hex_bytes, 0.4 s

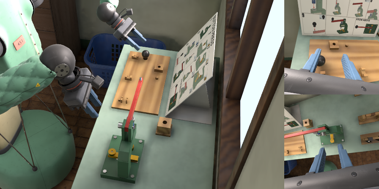R -117 785 697, 39 92 7, -14 13 -98, 31. L 19 1008 1296, 75 56 -35, -43 2 -90, 52. Base. Camera 1122, 2 72 69, 100 -3 0

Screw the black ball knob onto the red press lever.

800800800800800800B8D69B6DD8AA89D85976E874800800800
